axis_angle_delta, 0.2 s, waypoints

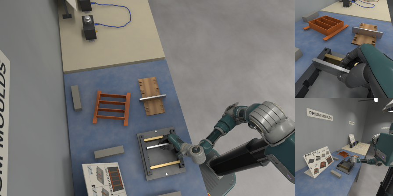R 335 -371 83, 52 -27 -81, -37 -93 8, 4, tips 16 36 124, 22 56 125, 4 55 125, -13 55 122, -27 59 109. Base. Camera 645 -264 1294, -32 -28 -91, -78 61 8

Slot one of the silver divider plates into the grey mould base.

position: -0.1 0.0 -0.1; rotation: 0.64 0.77 -0.01 1.0; gripper: 0.0; thumb: 0.1 2.0 -0.8; index: -0.1 -1.2 -0.5; middle: 0.1 -1.0 -0.5; ring: 0.1 -0.1 0.0; little: 0.0 -0.1 0.0
base: 0.0 0.0 0.0
